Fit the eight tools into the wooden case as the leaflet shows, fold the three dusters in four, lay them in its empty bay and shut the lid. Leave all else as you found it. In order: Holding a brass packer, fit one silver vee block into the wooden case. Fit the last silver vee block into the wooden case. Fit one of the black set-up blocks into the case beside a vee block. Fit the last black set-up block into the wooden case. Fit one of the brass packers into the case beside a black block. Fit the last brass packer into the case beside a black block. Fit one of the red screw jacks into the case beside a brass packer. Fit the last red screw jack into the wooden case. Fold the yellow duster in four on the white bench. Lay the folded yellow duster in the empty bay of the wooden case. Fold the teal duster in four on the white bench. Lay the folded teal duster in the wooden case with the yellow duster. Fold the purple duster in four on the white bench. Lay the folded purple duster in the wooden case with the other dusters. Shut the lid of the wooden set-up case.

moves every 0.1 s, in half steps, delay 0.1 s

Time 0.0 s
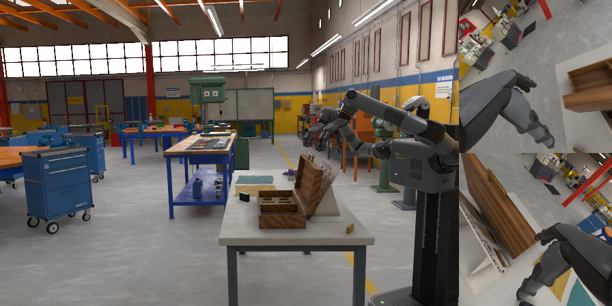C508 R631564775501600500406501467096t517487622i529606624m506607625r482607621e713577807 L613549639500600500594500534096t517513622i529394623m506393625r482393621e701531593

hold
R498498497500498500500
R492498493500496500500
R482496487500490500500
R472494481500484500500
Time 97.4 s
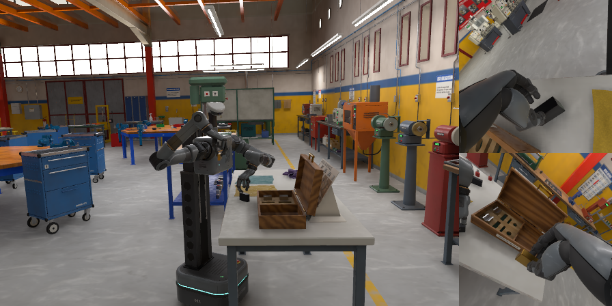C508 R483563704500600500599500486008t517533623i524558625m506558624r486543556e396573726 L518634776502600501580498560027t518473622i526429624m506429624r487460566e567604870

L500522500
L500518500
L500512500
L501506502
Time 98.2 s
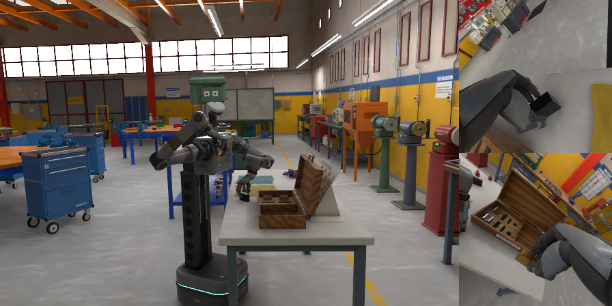C508 R483563703500600500599500486008t517533623i524558625m506558624r486543556e396573726 L518640776502600501580498560040t517481623i526425625m506425625r487460567e566606872

hold
hold
L500500500
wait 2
L500500500t500494500i500505500m500505500
hold
Lm500505500
Lt500496500i500505500m500505500
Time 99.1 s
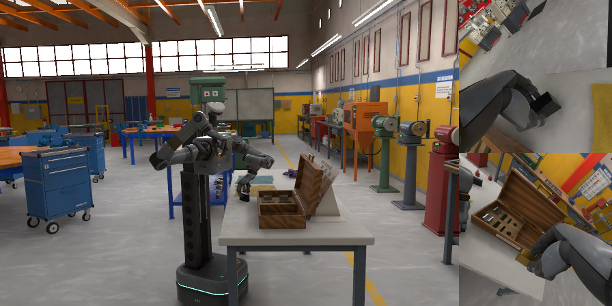C508 R483563703500600500599500486008t517533623i524558625m506558624r486543556e396573726 L518640776502600501580498560031t517477623i526429625m506429625r487460567e566606871

Lt500497500i500505500m500505500
Lt500497500i500505500m500505500
Lt500501500i500505500m500505500
Li500505500m500505500
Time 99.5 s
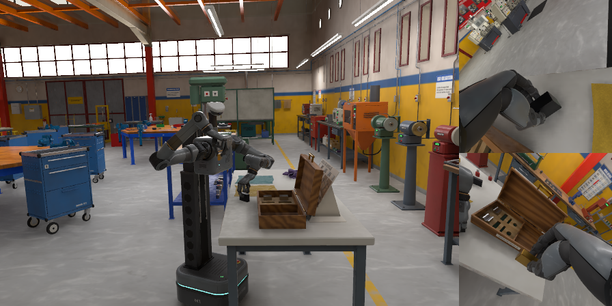C508 R483563704500600500599500486008t517533623i524558625m506558624r486543556e396573726 L518640776502600501580498560024t517474624i525434625m506435625r487460567e566606871

Lt500499500i500501500m500501500
Lt501486497i500504498m500505497r500500498
Lt503474492i499510496m500510495r500500497
Lt504467488i499515495m500515493
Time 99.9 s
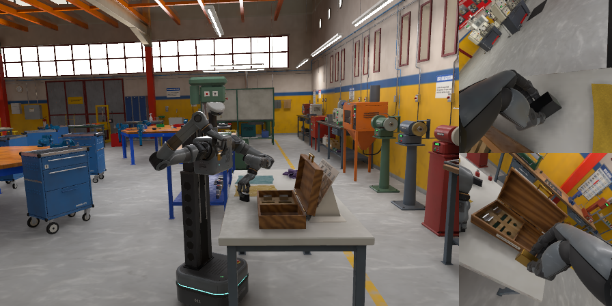C508 R483563703500600500599500486008t517533623i524558625m506558624r486543556e396573726 L518640776502600501580498560021t517473623i525436624m506436625r487460566e566606871

Lt504470488r500500497
Lt504470488i499516495m500516493r500500497
Lr500500497
Lr500500497
hold
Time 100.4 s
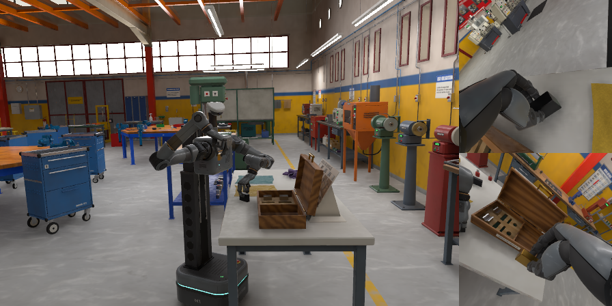C508 R483563704500600500599500486008t517533623i524558625m506558624r486543556e396573726 L518640776502600501580498560019t517472623i525436624m506436624r487459562e566606871

L500496500r500499497
L500490500
L500480500
L498466501r500499498
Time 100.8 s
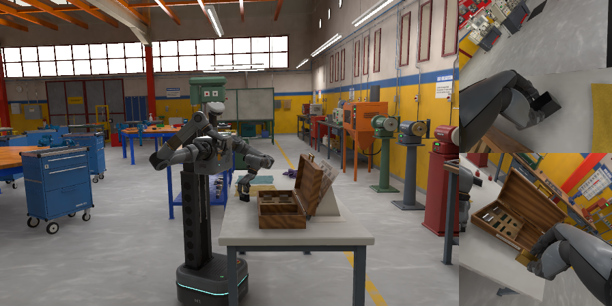C508 R483563703500600500599500486008t517533623i524558625m506558624r486543556e396573726 L518640776502600501580498560019t517472623i525436625m506436625r487459558e566606871

L498454501
L498440501
L500436500
L500436497
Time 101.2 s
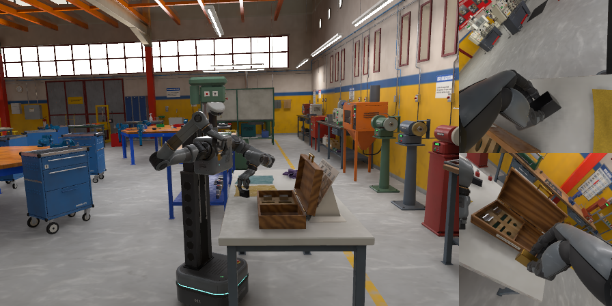C508 R483563703500600500599500486008t517533623i524558625m506558624r486543556e396573726 L518631776502600501580498560019t517472623i525436625m506436625r486458557e568603870

L505442493500496500500
L511448488500490500500
Rt504525490i499484493m500490495 L519460482500486500500
L528472475500480500500
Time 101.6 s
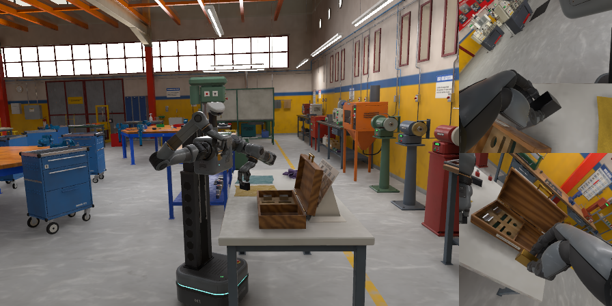C508 R483563703500600500599500486008t517533623i524558625m506558624r486543556e396573726 L520619774502600501577498563019t517471623i525436625m506436625r486458556e570597866

L535482467500474500500
L540490460500470500500
L545494457500468500500
L545496457499466498500
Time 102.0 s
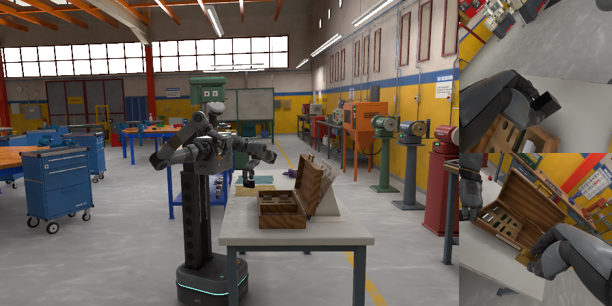C508 R483563703500600500599500486008t517533623i524557625m506558624r486543556e396573726 L526616768501600502566498575019t517471623i525436625m506436625r486458556e570596864

L545494457499466498500
L545494457497468500500
L545494457497468500500
L545496457499466498500
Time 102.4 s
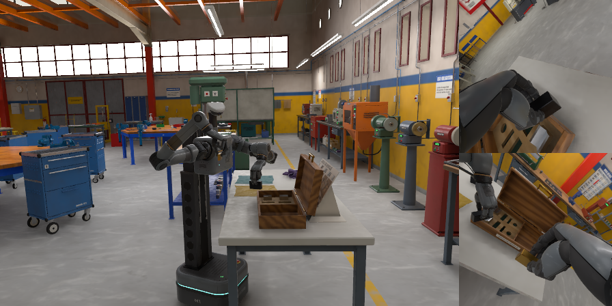C508 R483563703500600500599500486008t517533623i524557625m506558624r486543556e396573726 L536616758501600502545498589019t517471623i525436625m506436625r486458556e570595860

L545496457499466498500
L542496459500468500500
L537498463500472500500
L532504469499476498500
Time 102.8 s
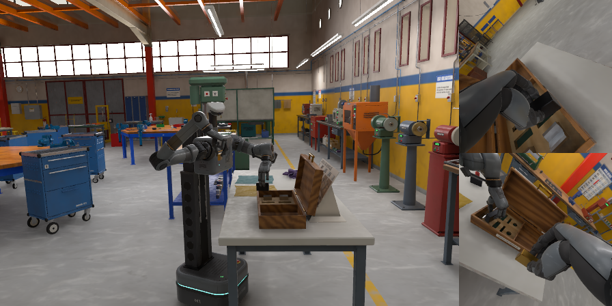C508 R483563703500600500599500486008t517533623i524557625m506558624r486543556e396573726 L547617747500600503519497598019t517471623i525436625m506436625r486458556e569593854

L525512477499482498500
L516516485499488498500
L507520492499492498500
L502524499
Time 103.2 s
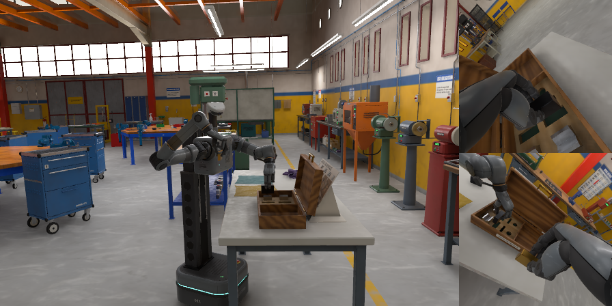C508 R483563703500600500599500486008t517533623i524557625m506558624r486543556e396573726 L552620743500600502508498600019t517471623i525436625m506436625r486458556e568594852

L500524503
L500520503
L498512501
L498508501
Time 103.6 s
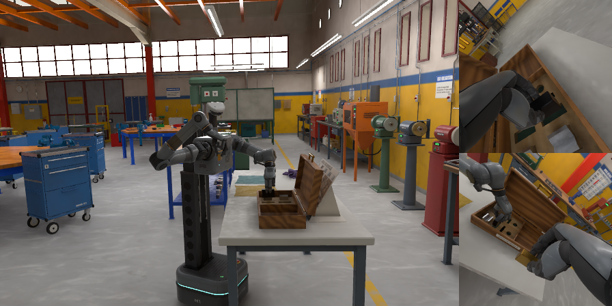C508 R483563703500600500599500486008t517533623i524557625m506558624r486543556e396573726 L552626742501600502506498600019t517471623i525436625m506436625r486458556e567597853

L498502501
hold
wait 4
L497494502
hold
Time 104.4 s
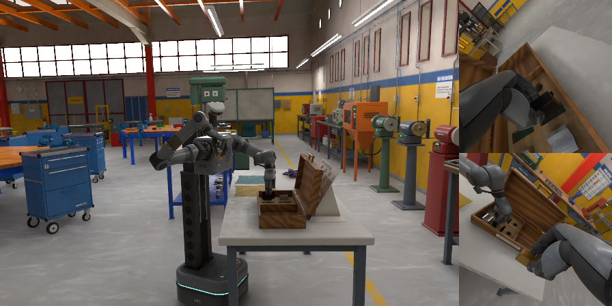C508 R483563703500600500599500486008t517533623i524557625m506558624r486543556e396573726 L552628742501600502506498600019t517471623i525436625m506436625r486458556e567597853

hold
hold
hold
L500498503
L500502503498500501500
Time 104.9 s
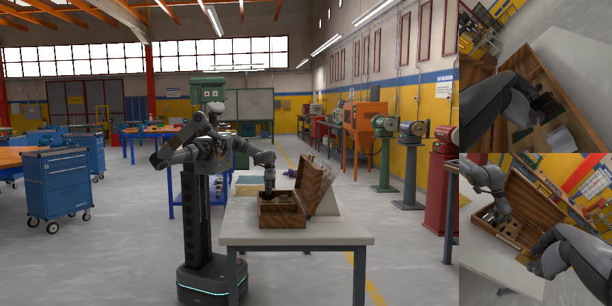C508 R483563703500600500599500486008t517533623i524557625m506558624r486543556e396573726 L552628742501600502506498600019t517471623i525436625m506436625r486458556e567597853

L501506502
L501508502
L500510503500500503500
L498508501
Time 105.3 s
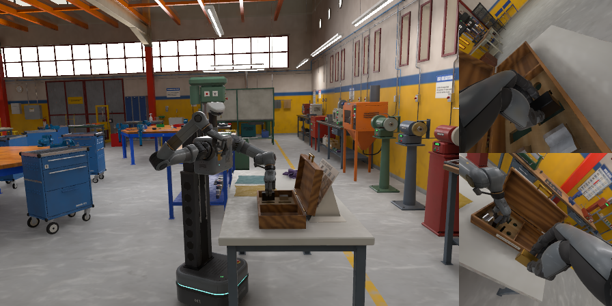C508 R483563703500600500599500486008t517533623i524557625m506558624r486543556e396573726 L552630743500600502506498600019t517471623i525436625m506436625r486458556e567599854

L501506502
L498502501
L498500501
L498496501
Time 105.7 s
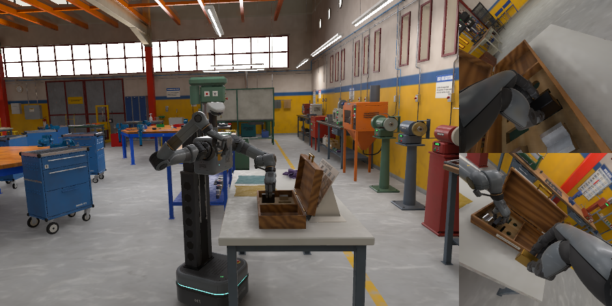C508 R483563703500600500599500486008t517533623i524557625m506558624r486543556e396573726 L552633743499600502506499600019t517471623i525436625m506436625r486458556e566600854

hold
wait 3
L500496500
hold
L501498502
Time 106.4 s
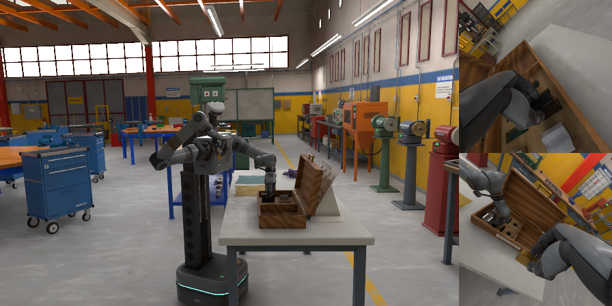C508 R483563703500600500599500486008t517533623i524557625m506558624r486543556e396573726 L552633742499600502506499600019t517471623i525436625m506436625r486458556e566600854

L500500503t503471489i499517494r500499500
L500500503
L498500501
hold
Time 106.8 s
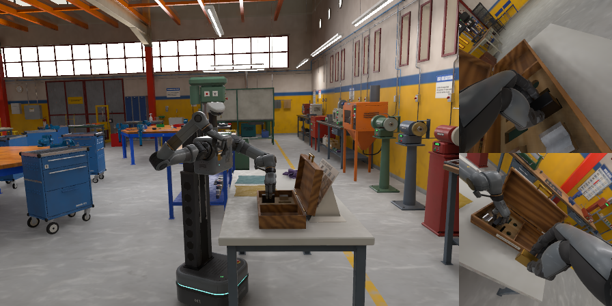C508 R483563703500600500599500486008t517533623i524557625m506558624r486543556e396573726 L552634743499600501506499600019t516472623i525436625m506436625r486457556e566601854

L498500501
hold
hold
hold
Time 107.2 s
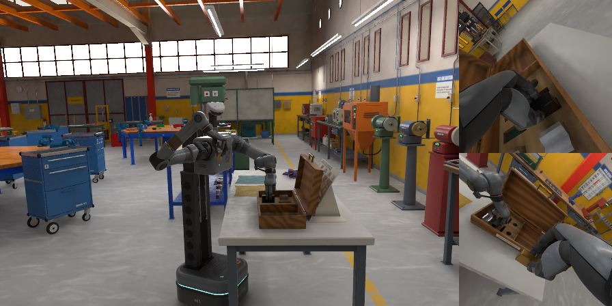C508 R483563703500600500599500486008t517533623i524557625m506558624r486543556e396573726 L552635743499600501506499600019t516472623i525436625m506436625r486457556e566601854

hold
L498496501
L498498501
L500500503
L501502502
L500502500
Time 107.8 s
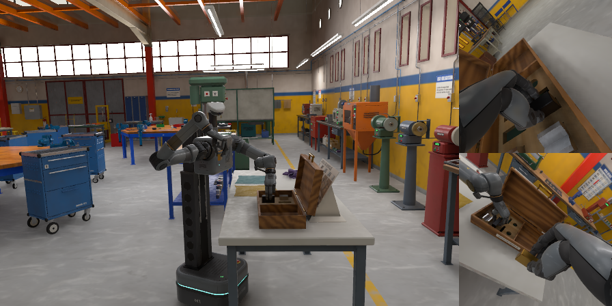C508 R483563703500600500599500486008t517533623i524557625m506558624r486543556e396573726 L552635743499600501506499600019t516472623i525436625m506436625r486457556e566601855

L498500501
hold
hold
hold
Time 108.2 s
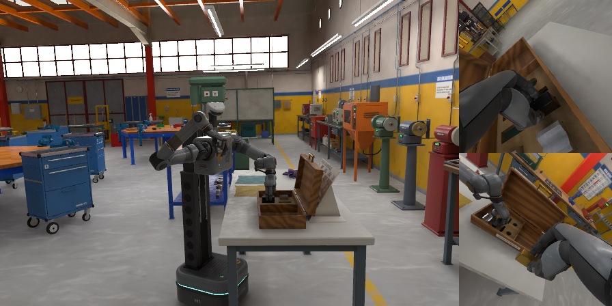C508 R483563703500600500599500486008t517533623i524557625m506558624r486543556e396573726 L552637743499600502506499600019t516472623i525436625m506436625r486457556e565602855

L498500501t502485496i499509497m500508497
Lt499500500i500501500m500501500
Lt500501500i500499500m500499500
Lt500501500i500498500m500498500
Lt500501500i500498500m500498500
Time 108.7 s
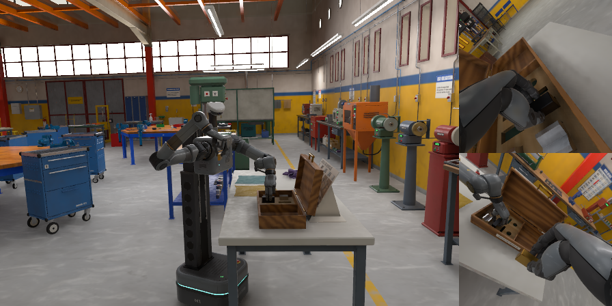C508 R483563703500600500599500486008t517533623i524557625m506558624r486543556e396573726 L552637743499600501506499600022t516474624i525435625m506435625r486457556e565602855

Lt500502500i500497500m500497500
Lt501503499i500496500m500496500
hold
Lt500501500r500502504
Lt500499501r500501505
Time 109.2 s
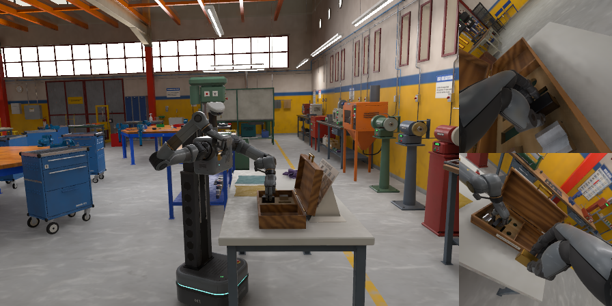C508 R483563703500600500599500486008t517533623i524557625m506558624r486543556e396573726 L552637743499600501506499600030t517477623i526431625m506431625r486457556e565602855

Lr500501505
Lr500501505
Lr500501505
Lr500501504
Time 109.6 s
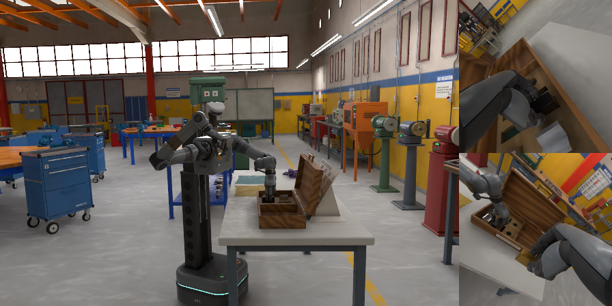C508 R483563703500600500599500486008t517533623i524557625m506558624r486543556e396573726 L552637743499600501506499600030t517476624i526430625m506430625r487459562e565602855

hold
hold
hold
L503500500
hold
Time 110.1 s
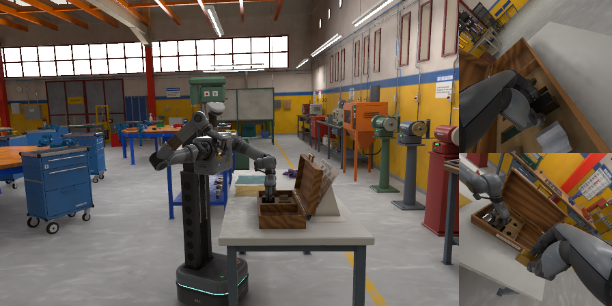C508 R483563703500600500599500486008t517533623i524557625m506558624r486543556e396573726 L552637743499600501506499600030t517476624i526430625m506430625r487460566e565602855

hold
hold
L498496501
L498492501e506490501
L500486500
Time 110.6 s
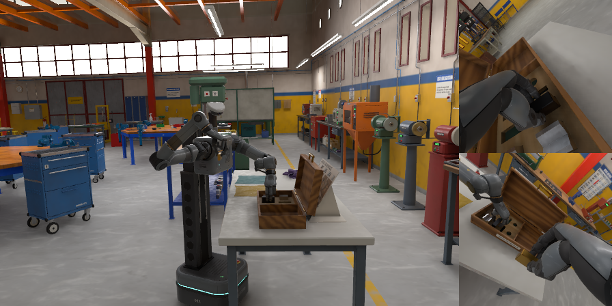C508 R483563703500600500599500486008t517533623i524557625m506558624r486543556e396573726 L552637743499600501506499600030t517476624i526430625m506430625r487460566e565602855

L500482500
L500472500
L501464502
L501454504
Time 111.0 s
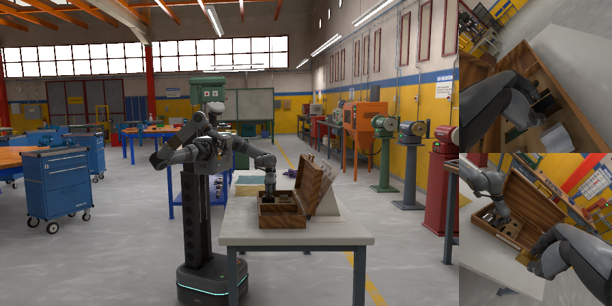C508 R483563703500600500599500486008t517533623i524557625m506558624r486543556e396573726 L552633742499600501506499600030t517476624i526430625m506430625r487460566e567599854

L502446509500498500500t500502500i500498500m500498500
Ri499485494 L507446518500494500500t500508500i501493500m500493500
L511452533500488500500t500509500i501491500m500491500
L516462549500482500500
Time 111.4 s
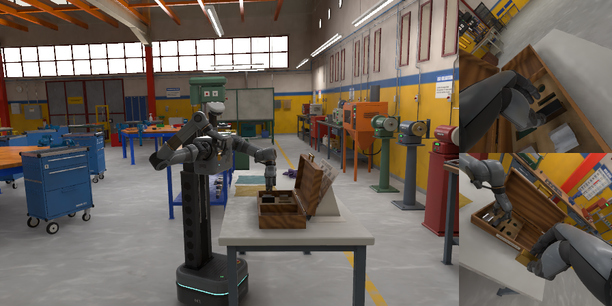C508 R483563703500600500599500486008t517533623i524557625m506558624r486543556e396573726 L553622744499600501504499600034t517478624i526428625m506428625r487460566e569595855

L521472562500478500500
L526482574500474500500
L529488582500470500500
L530494586500468500500
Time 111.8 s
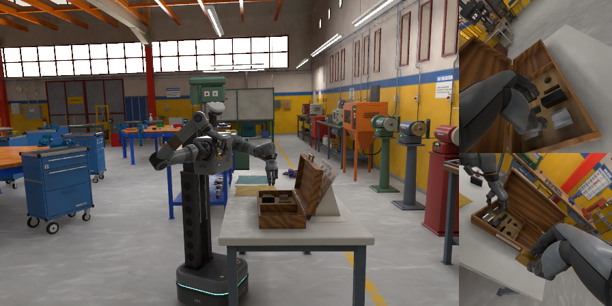C508 R483563703500600500599500486008t517533623i524558625m506558624r486543556e396573726 L558616757499600500488499599048t517485624i526421625m506421625r487460566e571595866

L530494586500468500500
L530492586502468499500
L530492583502468499500
L531494580500468500500
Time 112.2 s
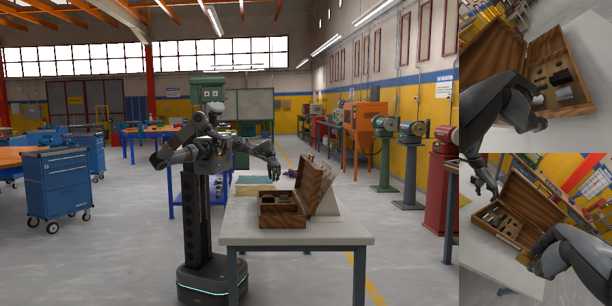C508 R483563704500600500599500486008t517533623i524558625m506558624r486543556e396573726 L564614775499600500465500594048t516485624i526421625m506421625r487460566e570597883

L532496579500468500500
L533496571502468499500e486486562
L536498561502468499500
L539500548503468500500
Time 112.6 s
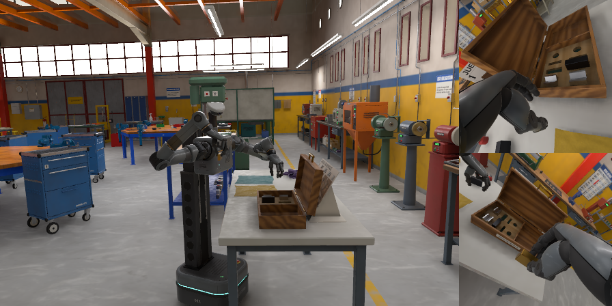C508 R483563704500600500599500486008t517533623i524558625m506558624r486543556e396574726 L571613792500600499444501583048t517485624i526421625m506421625r487460566e566595899

L541502539501466502500
L542502530500466500500
L542504528500466500500
L543504525502466499500
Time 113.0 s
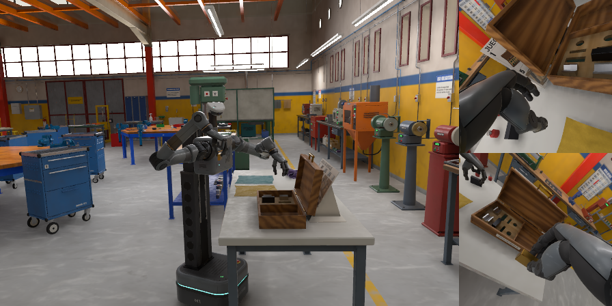C508 R483563703500600500599500486008t517533623i524558625m506558624r486543556e396573726 L580613801499600499425500566048t517485624i526421625m506421625r487460566e564594904

L544504524502466499500
L544504524500466500500
L541504523500466500500
L543504525500466500500
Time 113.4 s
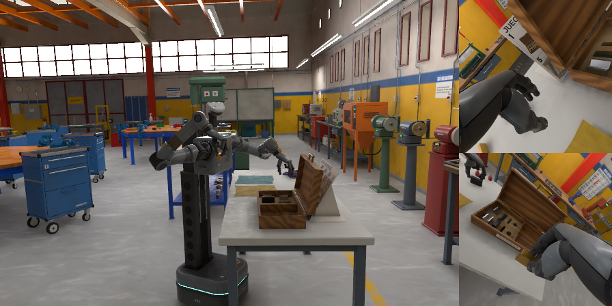C508 R483563703500600500599500486008t517533623i524558625m506558624r486543556e396573726 L589614806499600499411500545048t517485624i526421625m506421625r487460566e564594905

L543504525500466500500
L543504525500466500500
L543504525500466500500
L544504524501464502500
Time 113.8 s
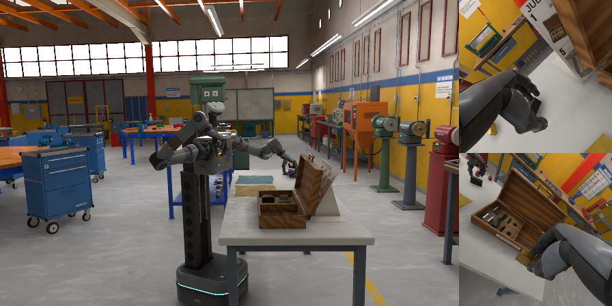C508 R483563704500600500599500486008t517533623i524558625m506558624r486543556e396573726 L598615811499600499402499521048t517485624i526421625m506421625r487460566e564595904

L544504524502466499500
L543504525502466499500e507494489
L543504525500466500500
L543504525500466500500
